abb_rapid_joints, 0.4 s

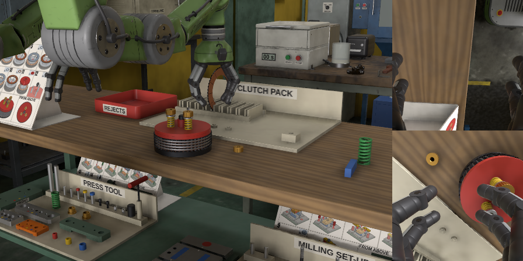R joints -5 14 58 39 124 142 -9, 592 -150 1033, 1 0 -100, -75 66 0, 47, tips 18 -32 147, 18 31 147, -18 31 147, -18 -32 146. L joints 3 -26 86 56 67 -156 64, 463 219 1037, 0 0 -100, -100 -1 0, 126, tips 18 74 147, 18 -74 147, -18 -74 147, -18 74 147. Torso joints 808. Base. Camera -451 -799 1302, 80 54 -28, 56 -83 -2
T_ROB_R: MoveAbsJ [-5.3,13.8,58.0,38.9,124.4,142.3,-8.8], vmax, fine, tool0;
T_ROB_R: g_MoveTo 47.1;
T_ROB_R: Set_thumb [18.4,-31.6,146.8];
T_ROB_R: Set_index [18.4,31.4,146.7];
T_ROB_R: Set_middle [-18.4,31.1,146.8];
T_ROB_R: Set_ring [-18.4,-31.7,146.5];
T_ROB_L: MoveAbsJ [3.4,-25.9,85.8,55.9,67.1,-155.7,63.9], vmax, fine, tool0;
T_ROB_L: g_MoveTo 126.1;
T_ROB_L: Set_thumb [18.4,74.0,146.6];
T_ROB_L: Set_index [18.4,-74.1,146.5];
T_ROB_L: Set_middle [-18.4,-74.1,146.5];
T_ROB_L: Set_ring [-18.4,74.1,146.5];
Set_torso [807.6];
Set_base [0.0,0.0,0.0];

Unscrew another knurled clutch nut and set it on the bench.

T_ROB_R: MoveAbsJ [-16.3,6.1,65.4,39.9,122.3,145.2,-17.9], vmax, fine, tool0;
T_ROB_R: Set_index [18.4,32.2,147.0];
T_ROB_R: Set_middle [-18.4,30.9,146.8];
T_ROB_R: Set_ring [-18.4,-31.3,146.5];
T_ROB_L: MoveAbsJ [3.4,-25.8,85.7,56.0,67.0,-155.7,63.9], vmax, fine, tool0;
Set_base [0.1,0.0,0.0];
